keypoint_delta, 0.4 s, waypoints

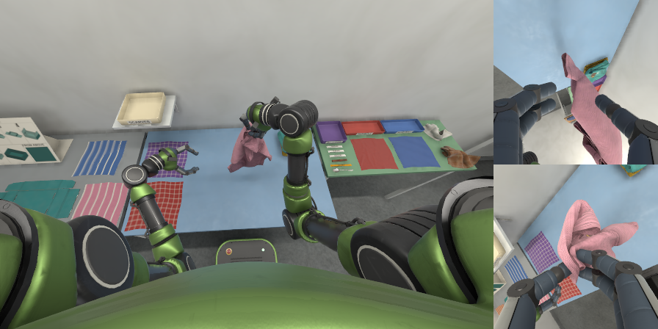R 16 491 411, -23 90 36, 81 39 -45, 0, tips 0 -7 142, 12 9 145, -12 8 145. L -226 662 375, 67 68 31, 5 -46 89, 49, tips 0 34 146, 12 -33 147, -12 -33 147. Base. Camera 1774, 0 88 48, 100 0 0

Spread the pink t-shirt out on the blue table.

R502500501500500499500500499t500514493i500488495m500489495 L502500501500498503499502495t500499500i500500500m500501500 B500534499
